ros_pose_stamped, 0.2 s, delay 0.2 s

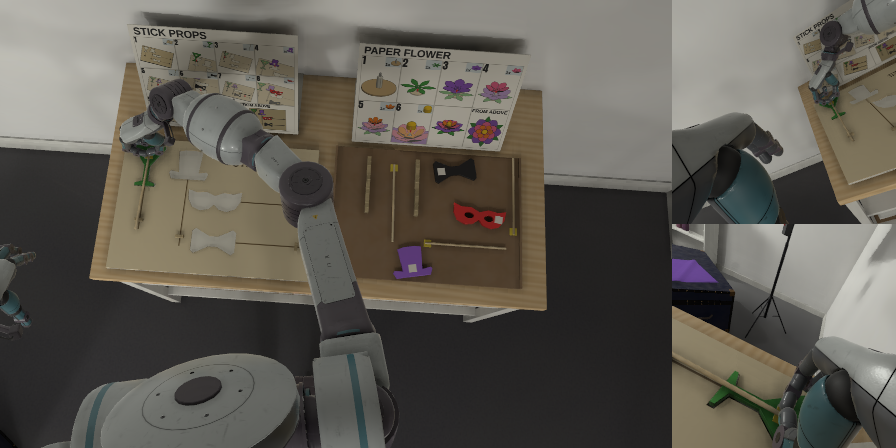R 783 255 23, -19 3 -98, 16 99 0, 0, tips 24 49 132, 28 65 135, 9 54 86. L 402 464 272, 0 0 -100, -100 0 0, 119, tips 21 14 152, 30 -130 154, 6 -130 154. Base. Camera 162 -167 1504, 23 -4 -97, -13 -99 1
right_pose: {position: {x: 0.7827, y: 0.2552, z: 0.0231}, orientation: {x: -0.079, y: -0.992, z: -0.010, w: 0.096}}
right_gripper: {position: 0.0000}
right_thumb: {thumb_x: 0.0245, thumb_y: 0.0490, thumb_z: 0.1316}
right_index: {index_x: 0.0282, index_y: 0.0652, index_z: 0.1349}
right_middle: {middle_x: 0.0088, middle_y: 0.0541, middle_z: 0.0857}
left_pose: {position: {x: 0.4021, y: 0.4641, z: 0.2718}, orientation: {x: -0.707, y: 0.708, z: 0.000, w: 0.002}}
left_gripper: {position: 0.1190}
left_thumb: {thumb_x: 0.0214, thumb_y: 0.0135, thumb_z: 0.1519}
left_index: {index_x: 0.0299, index_y: -0.1296, index_z: 0.1536}
left_middle: {middle_x: 0.0058, middle_y: -0.1301, middle_z: 0.1545}
base: {forward: 0.0000, left: 0.0000, turn_left: 0.000}

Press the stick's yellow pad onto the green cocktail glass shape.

right_pose: {position: {x: 0.7824, y: 0.2551, z: 0.0199}, orientation: {x: -0.079, y: -0.992, z: -0.009, w: 0.097}}
right_gripper: {position: 0.0001}
right_thumb: {thumb_x: 0.0243, thumb_y: 0.0503, thumb_z: 0.1317}
right_index: {index_x: 0.0285, index_y: 0.0633, index_z: 0.1342}
right_middle: {middle_x: 0.0087, middle_y: 0.0541, middle_z: 0.0855}
left_pose: {position: {x: 0.4034, y: 0.4647, z: 0.2710}, orientation: {x: -0.707, y: 0.708, z: 0.001, w: 0.002}}
base: {forward: 0.0000, left: 0.0001, turn_left: 0.000}
